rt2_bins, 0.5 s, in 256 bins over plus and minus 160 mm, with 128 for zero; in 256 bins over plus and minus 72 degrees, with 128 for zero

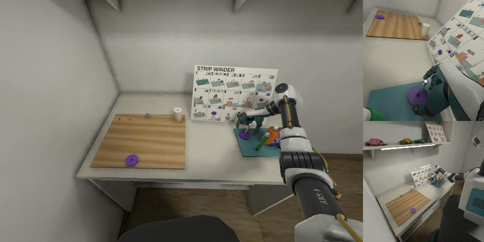R 512 -407 51, -28 24 -93, 67 74 -1, 43, tips 15 8 124, 15 87 125, 6 43 73, -10 41 64, -21 39 59. Base. Head -8 43. Camera 102 -17 598, 68 -10 -72, -14 -99 0

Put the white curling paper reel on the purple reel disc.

0 136 145 189 127 127 126 146 128 128 128 128 127 128 128 128 129 128 128 130 128 128 128 128 128 128 128 128
